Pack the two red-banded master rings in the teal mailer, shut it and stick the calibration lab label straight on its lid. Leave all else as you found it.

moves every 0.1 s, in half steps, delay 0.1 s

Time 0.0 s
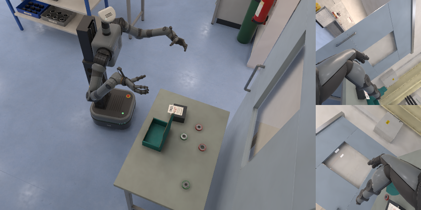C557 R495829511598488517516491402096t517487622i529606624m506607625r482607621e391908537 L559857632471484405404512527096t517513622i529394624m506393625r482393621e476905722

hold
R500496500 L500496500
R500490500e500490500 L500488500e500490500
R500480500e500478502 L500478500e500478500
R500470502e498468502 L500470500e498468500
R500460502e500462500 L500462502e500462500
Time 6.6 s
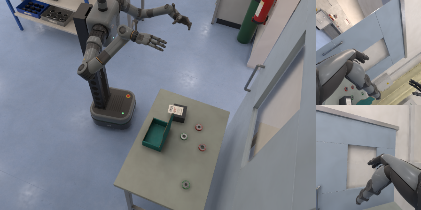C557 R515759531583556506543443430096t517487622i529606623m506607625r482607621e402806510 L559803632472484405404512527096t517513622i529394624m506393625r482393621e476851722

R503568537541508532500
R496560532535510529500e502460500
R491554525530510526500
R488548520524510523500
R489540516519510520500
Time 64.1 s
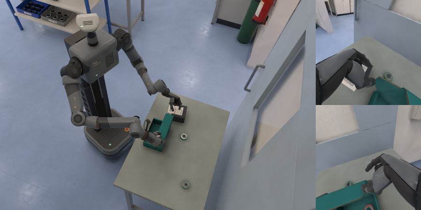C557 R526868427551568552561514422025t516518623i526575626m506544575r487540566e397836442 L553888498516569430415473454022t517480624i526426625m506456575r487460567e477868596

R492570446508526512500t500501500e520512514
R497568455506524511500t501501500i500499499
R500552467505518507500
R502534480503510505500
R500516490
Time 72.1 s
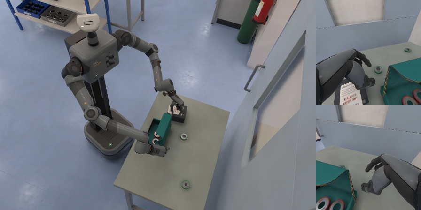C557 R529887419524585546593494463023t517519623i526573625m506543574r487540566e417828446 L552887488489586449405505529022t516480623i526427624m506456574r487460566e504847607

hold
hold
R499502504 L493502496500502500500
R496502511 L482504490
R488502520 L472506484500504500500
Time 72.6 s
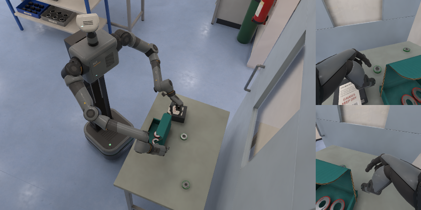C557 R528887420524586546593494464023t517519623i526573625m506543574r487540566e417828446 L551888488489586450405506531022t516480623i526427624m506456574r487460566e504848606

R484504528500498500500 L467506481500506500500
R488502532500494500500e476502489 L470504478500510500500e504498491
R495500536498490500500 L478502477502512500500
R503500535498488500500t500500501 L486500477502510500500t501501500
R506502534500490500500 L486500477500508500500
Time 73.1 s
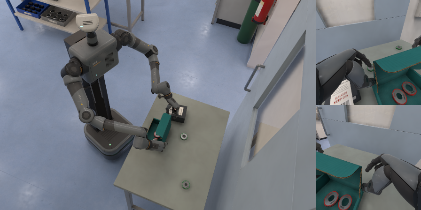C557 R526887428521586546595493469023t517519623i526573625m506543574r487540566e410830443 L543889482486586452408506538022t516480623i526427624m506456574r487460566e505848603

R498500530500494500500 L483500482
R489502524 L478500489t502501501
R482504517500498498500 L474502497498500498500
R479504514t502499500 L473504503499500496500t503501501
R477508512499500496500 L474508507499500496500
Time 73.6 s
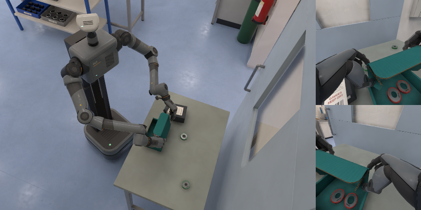C557 R524888434520586546596492473022t515520624i526573625m506543574r487540566e407831442 L539889479485586452409507541022t515480624i526427624m506456574r487460566e504850601

R478512510499500496500t503499500 L476512508499502496500
R478514508499500496500 L476516508499502496500t502500500
R480516508499500496500 L478518506499500496500
R478522510499498496500t502499500i500499500 L478522508499500496500i500500501
R476526510497498495500 L476526510499502496500
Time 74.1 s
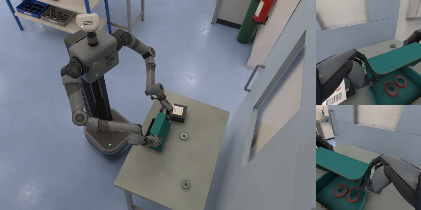C557 R518891436523586545596488474022t517520624i526574625m506543574r487540566e399834441 L533893481489586451410512541023t517481624i526426625m506456574r487460566e499853604

R476532510497498493500 L476532510497502493500e477516512
R476536510498498491500i500498500 L476536508498502491500i500502500e474518509
R478538508497498493500t501500500 L480538506497502493500t501500499e470518506
R483540505497498493500t501504500i500496500 L484540507499502496500t501499499i500504499e473516505
R486534497499502496500t500508499i499493499m500500498r500500498 L490532508500508498500t501498499e495502507
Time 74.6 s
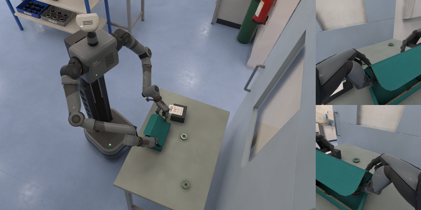C557 R512900438528586543595481476025t517518624i526575625m506543574r487540566e392839443 L527901483493586449412519543025t517482624i526425625m506456574r487460566e492858607

R490524490500504498500m500500497r500500497 L498522508503514505500
R490512476502508500500 L504510509506520511500t501496500i500505499
R490502466504512501500m500500497r500500497 L504500509508522514500t500493500i499508499m500500498r500500498
R485496460504516499500t501504499i499494499m500500497r500500497e483490491 L503498507504514509500m500500497r500500497
R479492463506520499500t500495501i500503501m500500504r500500503 L499498504503506505500
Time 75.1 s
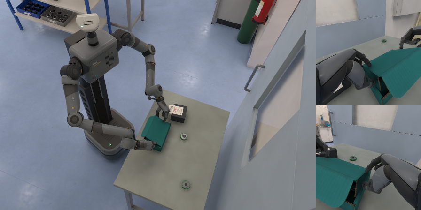C557 R509903433533584542593479469014t517525623i526569624m506543571r487540563e389841444 L526905486480587454419512557021t516479623i526427625m506456574r487460566e499852609

R467490479508526502500t500494501 L498500502m500500497r500500498
R459492502510530502500 Lr500499498
R456492518512532500500i500502500 Lm500500497r500499498
R457490524515534499500 Lt501500499i500504499m500500497r500500497
R455492522514536501500 Lt500502500i500502500r500500498
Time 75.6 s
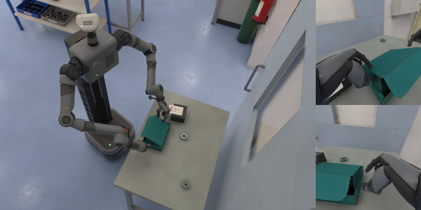C557 R499901432543581540582484445021t517520624i526573625m506543575r487540566e375844445 L526904486479587455419511558017t517476623i526429625m506456569r487459562e501849610

R453494519514536501500 Lt500503500i500501500m500500499
R453494519514534501500 Lt500503501m500500501r500500501
R453494519514534501500 Lt500503501i500500499m500500502r500500502
R453494519512534502500 Li500498500m500500506r500500506
R456494518512534502500 Lt500501500m500500506r500501505
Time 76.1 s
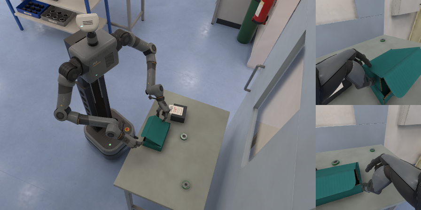C557 R486899437555576535559494420022t517520624i526573625m506543575r487540566e360860466 L526904486479587455419510558021t517480624i526428624m506456569r487459562e501849610

R467496514510526502500 Lm500500505r500501504
R478498510508518502500
R489500504
L500502498500502500500
R500500500500500500500
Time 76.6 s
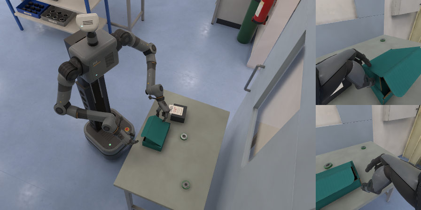C557 R479898439560574529544500410022t517520624i526573625m506543575r487540566e355865481 L526904486479587455419510558023t517480624i526426625m506456575r487460567e501849609

L500500500500500500500
hold
R501500504
R505498517 Li500501500
R511498537
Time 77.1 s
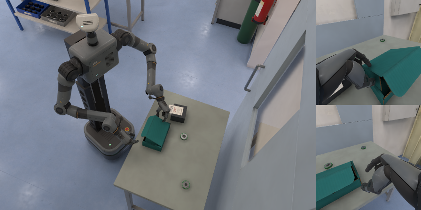C557 R480898440560574529544500410022t517520624i526573625m506543575r487540566e355865481 L526904486479587455420511558023t517480624i526426625m506456575r487460567e501849610

R517496560
R521494580500498500500 Li500502500
R524496586
R526498585
R527504583500498500500
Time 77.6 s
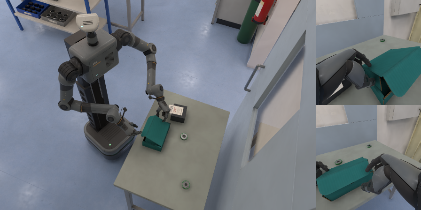C557 R485897459560574530545500410022t517520624i526573625m506543575r487540566e359869492 L526904486479587455420511558023t517480624i526426625m506456575r487460567e501849610

R529510579
R529516559e522506533
R528520536e518504503 Li500502500
R524522513e514502480
R521522498e514502480
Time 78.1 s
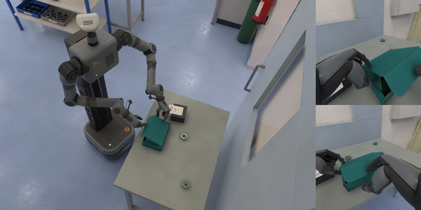C557 R493901475560574530545500411022t517520624i526573625m506543575r487540566e365872502 L526904486479587455420511558022t517480624i526426625m506456575r487460567e501849610

R520520492e517502485
R522520492i500501500e518502481 L498502500i500502500
R520516494e516500483 L495500503502500502500
R513514494i500502500e512500492 L491502504501498504500
R507512497 L489506504502498511500i500503499
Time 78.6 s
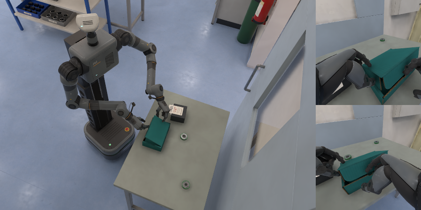C557 R498906473560574530545500411021t517520624i526571625m506543575r487540566e369872497 L525904486478587455419510558022t517480624i526426625m506456575r487460567e501849610

R496512501i500504501 L487510506505498515500
R485504503 L487512504507500518500
R475498503 L489516502508500520500i499507499
R475492493i500503500 L493520503510500524500i499507499
R479490482i500501500 L496522501511500529500i499506499
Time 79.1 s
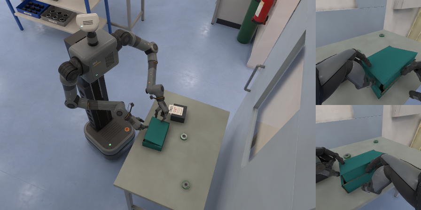C557 R495907474560574530545500411023t517520624i526574625m506543575r487540566e367872498 L522907487466584459418495557022t517480624i526427625m506456575r487460567e504846609

R485488475i500499500 L500524502510500522500
R487488471 L502520500506500513500i500501500
R489488473 L500510502505500507500i500500501
R490490478 L500494502i500499501
R492494486 L500470502i500498501
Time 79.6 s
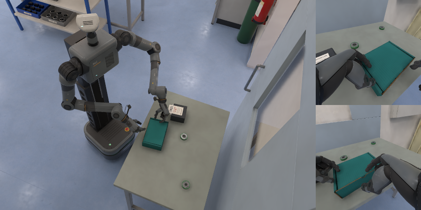C557 R491904467560574531545500411022t517520624i526574625m506543575r487540566e363871494 L522910488454581463420480556020t517480624i526430625m506456575r487460567e509842606

R497496493 L500450500i500498500
L500450500i500497500
R500500500 L500462500e513478507
L500480500e510484502
hold
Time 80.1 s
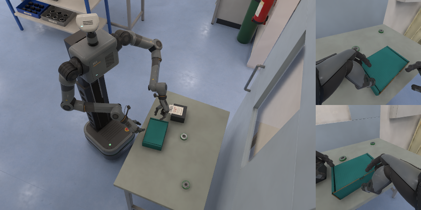C557 R490903465560574530545500411022t517520624i526574625m506543575r487540566e362870492 L522900488454581464420480556022t517480624i526427625m506456575r487460567e512837608

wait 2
Lt500501500i500498500
Lt500508501i501490502m500499511
Lt500519501i502480501m500490531
Lt500526500i503472499m500462547
Lt501522499m500440538
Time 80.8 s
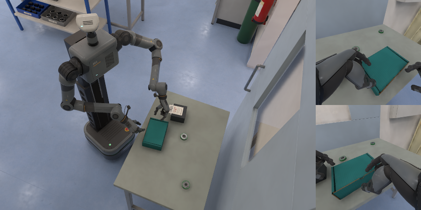C557 R490903466560574530545500411022t517520624i526574625m506543575r487540566e362870493 L522899488454581464420479556034t517487625i527417627m506456587r487460567e512837608

Lt500516497i501489498m500446519
Li501495499
Lm500489499
hold
R502500498t500506500i499493500 L500500502498500498500t500494502i499506501m500506500
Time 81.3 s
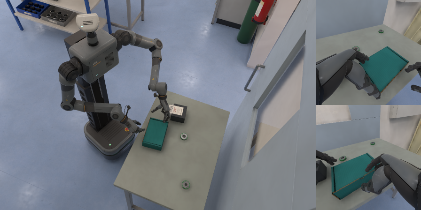C557 R490903466560574531545500411022t517520624i526574625m506543575r487540566e362870493 L522899488454581464420479556096t517512622i529396624m506394625r487460567e512837608

R505498495502498502500t500511500i499488500 L501498504497498495500t500489502i499511501m500512500
R510496490503496505500t500504500i499495499m500500499 L504498511496496489500t500489501i499510500
R517494485503494507500t501512497i499488496m500500497r500500498e519494453 L507500518496494481500t500488500i499507499m500512500
R524492480504492511500t500502500i500497500m500501500r500500501e530492443 L508498522495490475500t500491500i499506499m500512500
R528492473506490513500t500502500m500500501r500500501e538488440 L509498528494488470500t500489500i499510500m500512500
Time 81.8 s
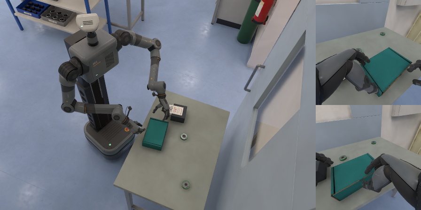C557 R492902464556575533548503412009t517528623i525564624m506543574r487540566e365870487 L523899490462583460417488555077t517500624i528408625m506406625r487460567e509839611

R532490472506490513500t500499501e544484441 L510498531492488468500t500487500i499511500m500512500
R532490472506490513500t500504499i499495498m500499500r500501500 L510500531492488468500i499510500m500512500
R532490474506490513500t501513497i499486495m500500497r500500497 L510500531492488466500t500490500i499511500m500512500
R532490472506490513500t500501500i500501500m500501500r500501500 L510500531490488466500t500491500i499512500m500505500
R532490472506490513500m500501501r500500501 L510502531490488466500t500491500i499506500m500505500
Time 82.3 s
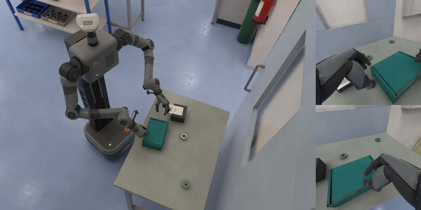C557 R501900457543580543555514418000t517534622i524556623m506543574r487541566e376865471 L527898498493587451412518545044t517484624i526422625m506425625r487460567e495849621

R532490474507490516500i501508503m500500502 L510502531490486466500t500497500i500505500m500504500e429534517
R532488474507490516500 L510502531490486467500t500497500e432530513
R532488472506490513500 L512502531492488468500t500496499i500504499m500503499
R532490472506490513500 L512502531492488466500t500498500i500501500m500501500
R534490474506490513500 L510502531492488466500e456512504
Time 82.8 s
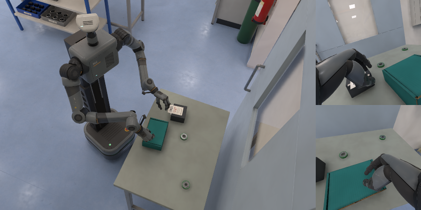C557 R510897449526581552560528425004t517532623i525561625m506544575r487541567e395856460 L531898507530578445420552530027t517475624i525432625m506431624r487460567e473859625

R532490474506490513500 L511504529492488468500i500499500m500499500e481502504
R532490474506490513500 L513504529492488468500e498500502
R531490476506490513500 L511504527492488468500
R527492477504492511500 L510502522493490472500
R520494481503494507500 L507500518494494478500
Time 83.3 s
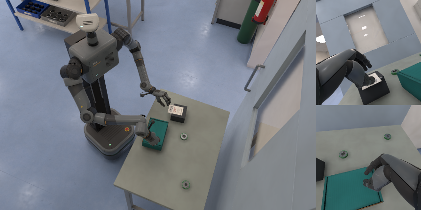C557 R518895442512580558563540433004t517532623i525561625m506544575r487541567e408848456 L535898514556562445435574518028t517476624i525431625m506431624r487460567e471859626

R513494488501496504500 L504500513497496485500
R507494495 L503500507498496491500
R502498498500500502500
hold
hold
